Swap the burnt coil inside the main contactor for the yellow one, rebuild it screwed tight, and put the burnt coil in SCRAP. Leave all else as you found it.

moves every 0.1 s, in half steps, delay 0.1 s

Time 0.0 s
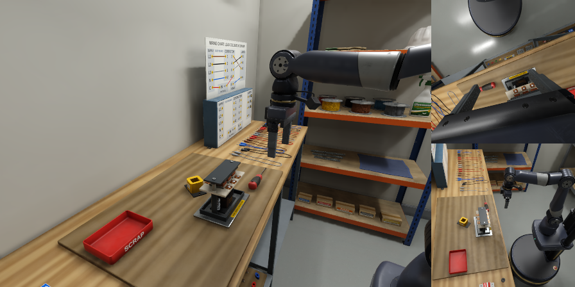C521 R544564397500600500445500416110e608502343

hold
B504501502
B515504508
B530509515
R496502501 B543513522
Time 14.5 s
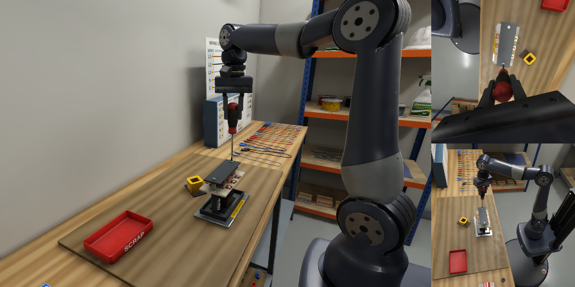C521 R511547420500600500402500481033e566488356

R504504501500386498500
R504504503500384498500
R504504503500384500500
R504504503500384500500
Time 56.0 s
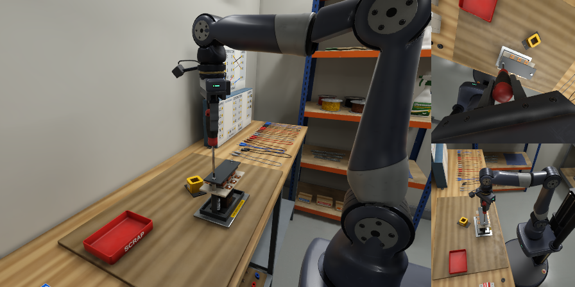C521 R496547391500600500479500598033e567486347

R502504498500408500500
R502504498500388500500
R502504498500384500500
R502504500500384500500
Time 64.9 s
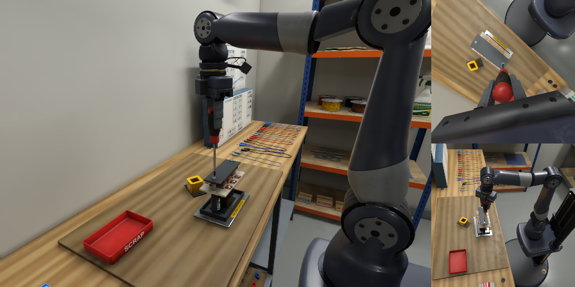C521 R497544391500600500528500404033e568486346

R500498498500614502500
R500500500500616502500
R500500500498614500500
R500500500498614500500
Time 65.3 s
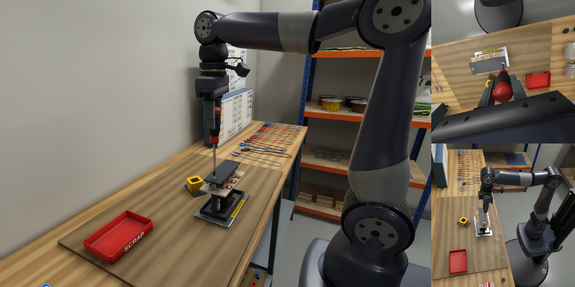C521 R497544391500600500445500416033e568486346

R500498500500618500500
R500498500500614500500
R498498500500616500500
R498500500500614500500
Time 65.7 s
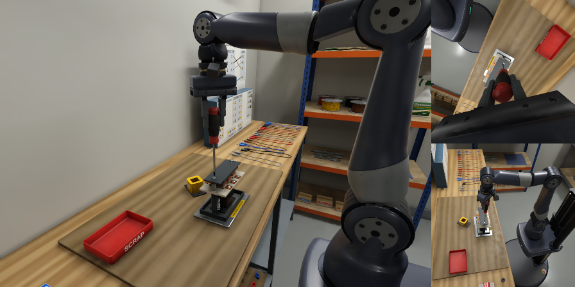C521 R496544391500600500401500489033e568486346

R500500500502614500500
R500498502500616500500
R500498502500616500500
R500500502500614500500
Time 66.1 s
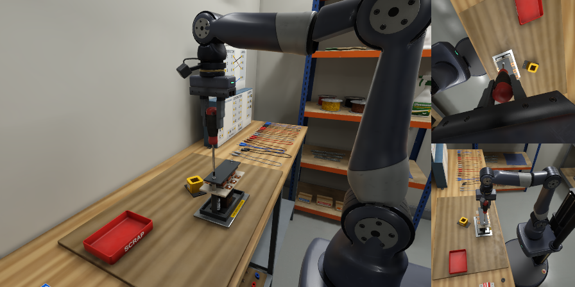C521 R496544391500600500427500569033e568486347

R502500502500608500500
R502508502500566500500
R502516500502516500500
R502512498502456500500
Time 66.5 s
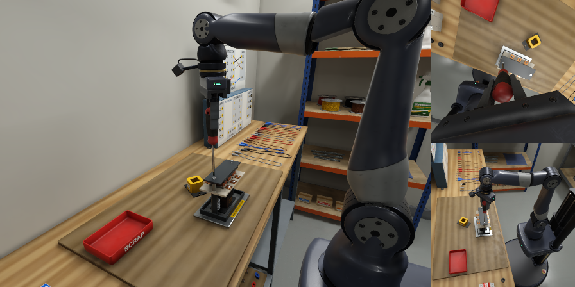C521 R496546392500600500480500598033e568486347

R502504498500408500500
R500504500498386500500
R500504500498382500500
R502504498500384500500
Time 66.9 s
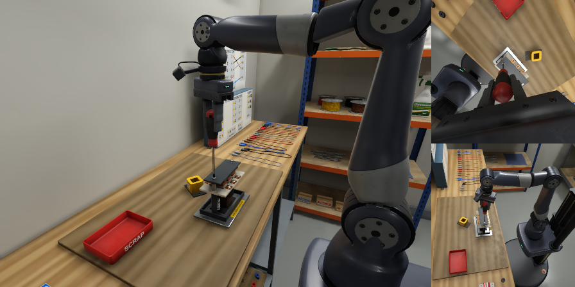C521 R496546391500600500424500565033e568486347

R502504498500384500500
R502504498500384500500
R502504500498382500500
R504504501498384500500
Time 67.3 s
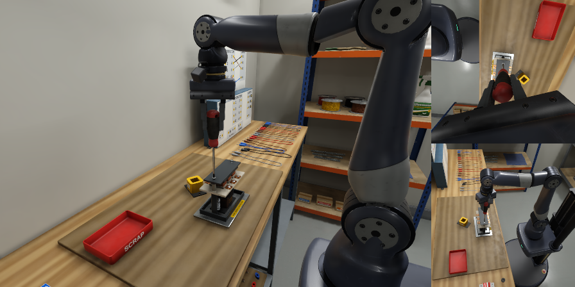C521 R496546391500600501401500484033e568486346

R504504501498382500500
R502504498500382498500
R502504500500384498500
R504504501498382498500
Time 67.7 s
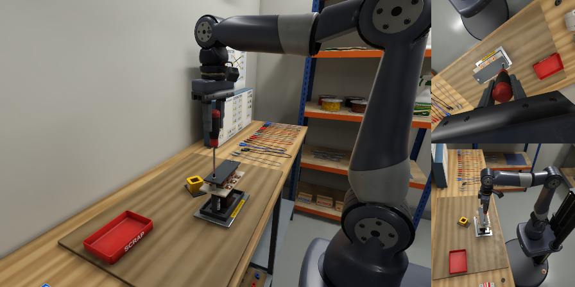C521 R497546391500600501449501414033e569486346

R504504503498382498500
R502504502500382498500
R502504502500382498500
R502504502500384498500
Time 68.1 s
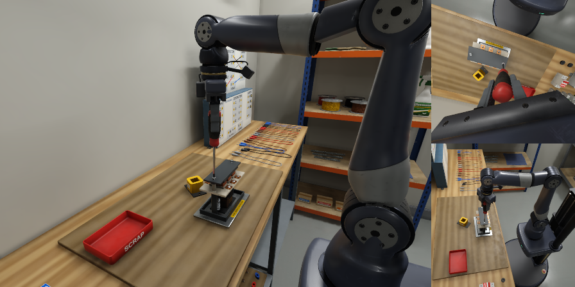C521 R497546392499600500533501406033e568486346

R502504502500384498500
R502504502500384498500
R502504502500382498500
R502504502500384498500
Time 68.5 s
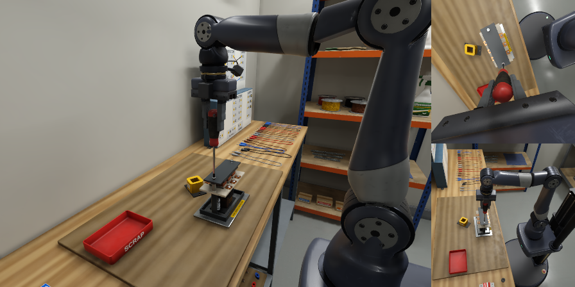C521 R497546392500600500593501464033e568486346

R500504502500390498500
R500504502500432500500
R502504500500474500500
R502504500500494500500
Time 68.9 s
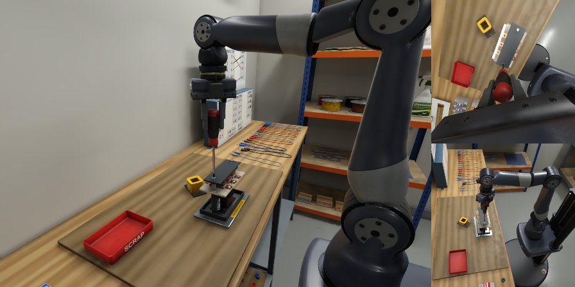C521 R496546392500600500597500526033e568486347

hold
hold
R502494502
R502486500500508500500
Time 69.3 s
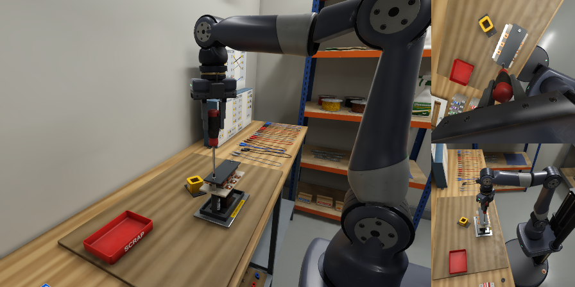C521 R496546392500600500596500527033e568486347

R502486500500548500500
R502494500500590500500
R504498501500610500500
R504498499500616500500
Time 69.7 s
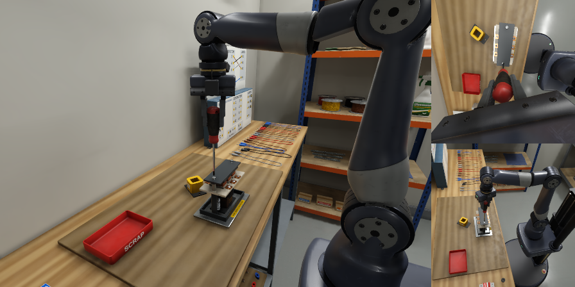C521 R497544392500600500598500481033e568486347

R502498498500614500500
R502498498498616500500
R502500498498614500500
R500500498500616500500
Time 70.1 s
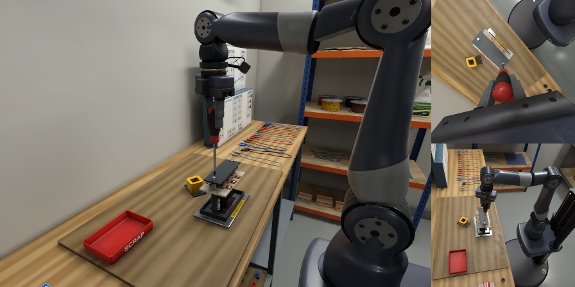C521 R497544392500600500538500408033e568486346

R500498498500614500500
R500498498500616500500
R500498500500614500500
R500500500500614500500
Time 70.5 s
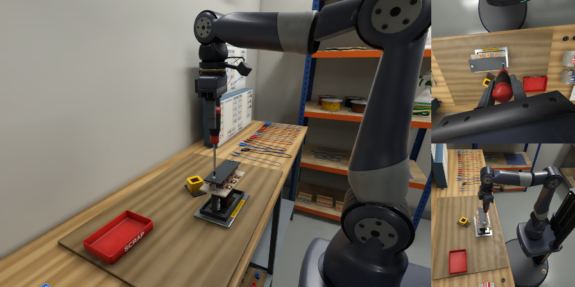C521 R497544391500600500454500411033e568486346

R500500498500614500500
R500500498500614500500
R498498500500614500500
R498498502500616502500
